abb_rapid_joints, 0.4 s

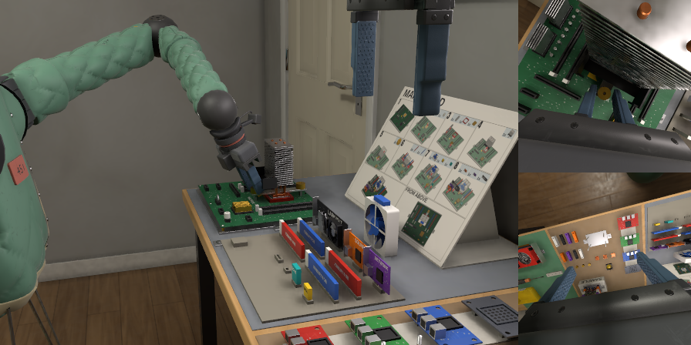R joints 0 112 19 105 -63 101 -158, 576 -591 363, 0 0 -100, 0 100 0, 110. L joints 111 43 -114 133 -110 80 109, 627 135 48, 41 12 -90, 29 -96 0, 29. Torso joints 499. Base. Camera 324 -1054 435, 25 93 -28, 96 -26 -2
T_ROB_R: MoveAbsJ [0.4,112.4,19.1,105.3,-62.9,101.2,-158.2], vmax, fine, tool0;
T_ROB_R: g_MoveTo 110.0;
T_ROB_L: MoveAbsJ [111.3,43.1,-113.7,133.2,-110.0,80.0,109.0], vmax, fine, tool0;
T_ROB_L: g_MoveTo 28.9;
Set_torso [499.2];
Set_base [0.0,0.0,0.0];

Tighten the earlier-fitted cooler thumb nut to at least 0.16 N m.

T_ROB_L: MoveAbsJ [111.4,43.1,-113.7,133.2,-109.8,80.0,109.0], vmax, fine, tool0;
T_ROB_L: g_MoveTo 0.0;
Set_base [0.0,-0.1,0.0];
